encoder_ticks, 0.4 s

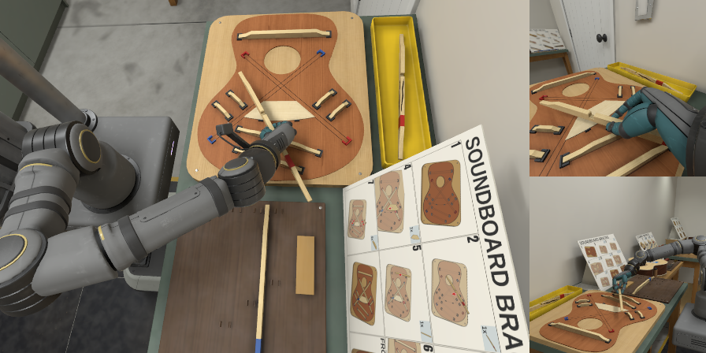R joints 76 66 85 116 -20 37 -6, 440 106 53, -34 62 -71, 89 46 -1, 0, tips 13 31 105, 13 49 105, 5 37 60. Torso joints 498. Base. Camera 506 -247 641, -11 38 -92, 99 6 -10
2913,2798,3015,3373,1824,2468,1982,0,13,31,105,13,49,105,5,37,60,498,0,0,2048

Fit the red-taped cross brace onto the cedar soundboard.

2592,2838,2960,3143,1822,2546,1961,0,13,33,104,13,47,105,5,37,60,498,0,0,2048
